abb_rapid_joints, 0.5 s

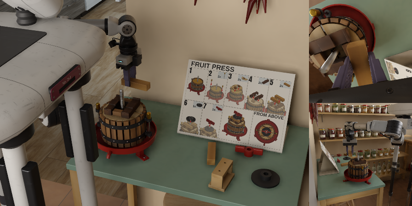R joints -53 109 83 118 70 87 32, 650 -65 248, 0 0 -100, 99 -14 0, 29. Torso joints 636. Base. Camera -825 -750 1113, 80 32 -51, 36 -93 -3
MoveAbsJ [-53.0,108.9,82.9,118.1,70.1,87.1,32.3], vmax, fine, tool0;
g_MoveTo 29.0;
Set_torso [635.6];
Set_base [0.0,0.0,0.0];

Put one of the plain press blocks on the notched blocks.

MoveAbsJ [-59.1,106.1,81.8,124.2,72.3,87.4,24.3], vmax, fine, tool0;
g_MoveTo 0.0;
